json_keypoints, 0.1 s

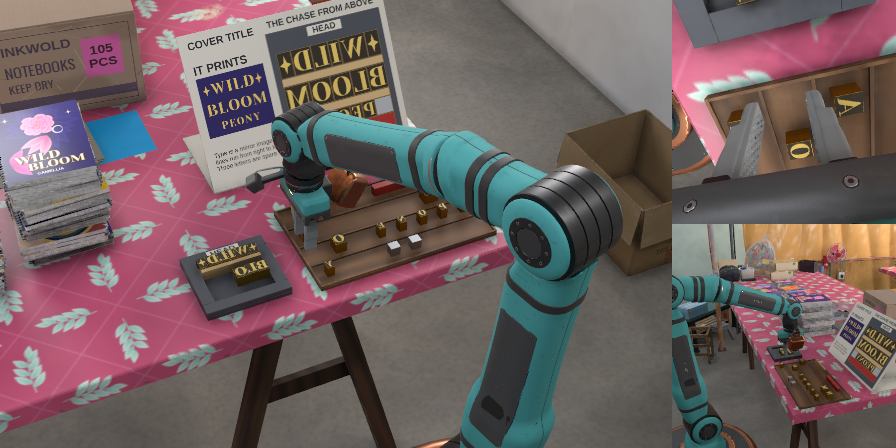R 497 129 65, 0 1 -100, 100 2 0, 35. Camera -857 647 1378, 69 -29 -66, -40 -92 -1
{"arm": {"points": [496.1, 128.4, 184.5, 469.1, 129.0, 64.4, 524.0, 129.9, 64.7]}}

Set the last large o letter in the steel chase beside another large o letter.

{"arm": {"points": [497.4, 79.6, 179.5, 470.7, 79.2, 59.4, 525.6, 80.1, 59.7]}}
